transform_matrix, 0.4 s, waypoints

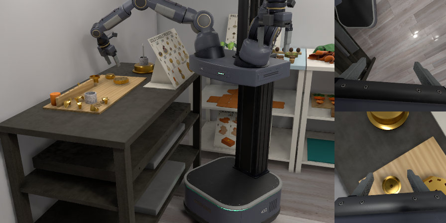R 377 -624 96, -41 -5 -91, -14 99 1, 77. L 311 439 328, 0 0 -100, 9 100 0, 110. Base. Camera 1411 1241 581, -57 -74 -35, -79 61 -3
right matrix: -0.902 -0.138 -0.409 0.377 -0.128 0.990 -0.052 -0.624 0.412 0.005 -0.911 0.096; gripper: 0.077
left matrix: -0.996 0.091 -0.004 0.311 0.091 0.996 -0.001 0.439 0.004 -0.001 -1.000 0.328; gripper: 0.110
base: 0.000 0.000 0.000

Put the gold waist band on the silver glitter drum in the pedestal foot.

right matrix: -0.900 -0.172 -0.400 0.414 -0.158 0.985 -0.067 -0.621 0.406 0.003 -0.914 0.077
left matrix: -0.996 0.091 -0.005 0.311 0.091 0.996 -0.002 0.439 0.004 -0.002 -1.000 0.328
